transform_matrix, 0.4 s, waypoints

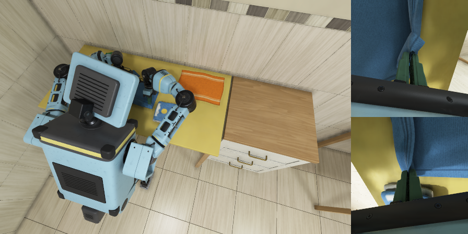R 456 -114 864, -41 -1 -91, 91 0 -41, 2. L 495 106 895, -43 0 -90, -88 24 41, 5. Base. Camera -25 -436 1787, 41 12 -90, 27 -96 -1
right matrix: -0.005 0.913 -0.409 0.456 1.000 0.002 -0.009 -0.114 -0.008 -0.409 -0.913 0.864; gripper: 0.002
left matrix: -0.213 -0.879 -0.426 0.495 -0.972 0.236 -0.002 0.106 0.103 0.413 -0.905 0.895; gripper: 0.005
base: 0.000 0.000 0.000

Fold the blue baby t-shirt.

right matrix: -0.006 0.869 -0.495 0.464 1.000 0.001 -0.010 -0.115 -0.008 -0.495 -0.869 0.853; gripper: 0.000
left matrix: -0.354 -0.785 -0.508 0.517 -0.911 0.412 -0.002 0.106 0.210 0.462 -0.861 0.861; gripper: 0.007
